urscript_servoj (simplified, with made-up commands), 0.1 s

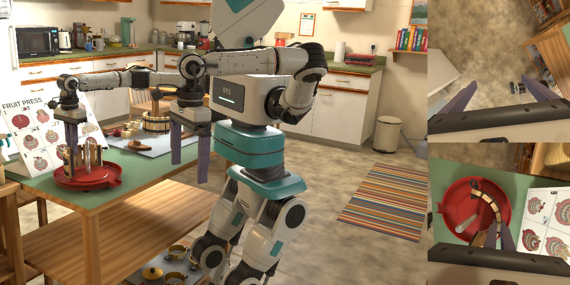R joints 92 30 -90 45 -89 92 -12, 623 -322 99, 0 0 -100, 46 -89 0, 10. L joints -39 136 39 82 126 -86 21, 494 355 244, 0 0 -100, 0 -100 0, 128. Torso joints 316. Base. Camera 970 1216 630, -51 -80 -30, -85 53 4
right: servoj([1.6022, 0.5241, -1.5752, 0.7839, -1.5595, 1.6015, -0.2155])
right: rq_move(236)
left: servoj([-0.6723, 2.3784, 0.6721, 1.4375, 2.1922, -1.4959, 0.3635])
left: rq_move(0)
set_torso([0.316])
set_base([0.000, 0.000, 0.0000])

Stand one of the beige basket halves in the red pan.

right: servoj([1.5908, 0.5249, -1.5751, 0.7904, -1.5601, 1.5910, -0.2098])
right: rq_move(254)
left: servoj([-0.6710, 2.3773, 0.6718, 1.4393, 2.1917, -1.4957, 0.3641])
set_base([0.000, 0.000, -0.0001])
